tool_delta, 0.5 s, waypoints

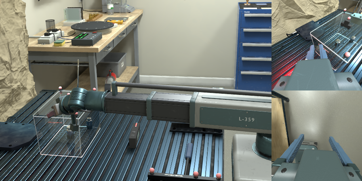R 890 726 1714, 0 100 0, 98 0 -21, 80. L -340 608 1400, -55 50 66, 77 0 64, 15. Camera 821, -1 35 94, 100 4 0

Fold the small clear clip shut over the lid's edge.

R500500500500500500500 L465472511482479513492
